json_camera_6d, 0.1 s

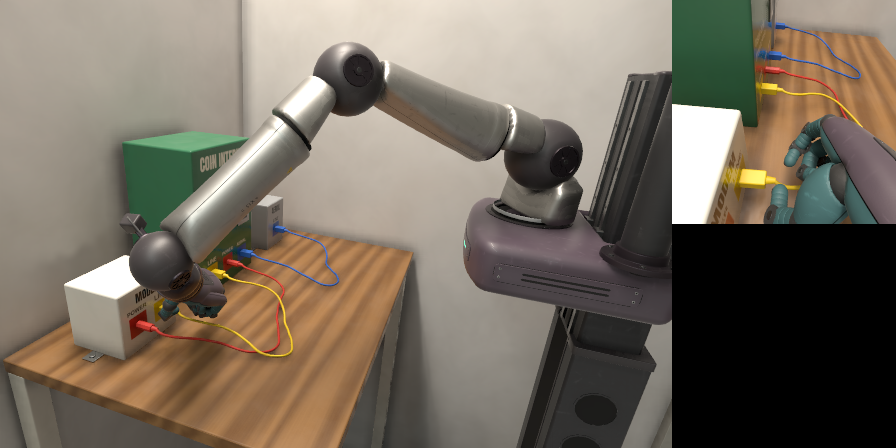R -274 155 724, -49 70 52, 54 -22 81, 11, tips 18 28 107, 18 65 108, 6 44 74, -10 41 65, -21 39 59. Camera 464, 6 -94 -34
{"arm": {"position": [-0.274, 0.155, 0.724], "rotation": [-0.681, -0.683, 0.264, 0.540, -0.225, 0.811], "gripper": 0.011, "thumb": [0.018, 0.028, 0.107], "index": [0.018, 0.065, 0.108], "middle": [0.006, 0.044, 0.074], "ring": [-0.010, 0.041, 0.065], "little": [-0.021, 0.039, 0.059]}}

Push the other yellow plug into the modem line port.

{"arm": {"position": [-0.235, 0.128, 0.702], "rotation": [-0.681, -0.682, 0.265, 0.541, -0.225, 0.811], "gripper": 0.011, "thumb": [0.018, 0.029, 0.107], "index": [0.017, 0.064, 0.108], "middle": [0.006, 0.044, 0.074], "ring": [-0.010, 0.041, 0.067], "little": [-0.021, 0.039, 0.060]}}
